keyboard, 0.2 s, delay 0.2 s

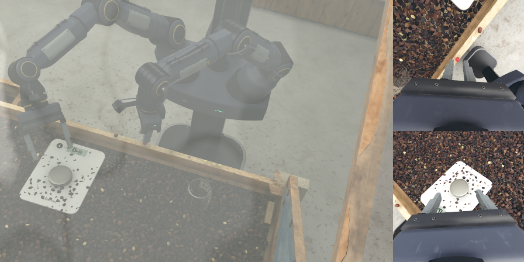R -275 1025 735, 37 69 -62, -86 0 -51, 86. L -25 1026 814, -5 100 -1, -30 0 96, 23. Camera 1113, 9 77 63, 99 -12 0

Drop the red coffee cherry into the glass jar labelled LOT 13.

L> d1 f7
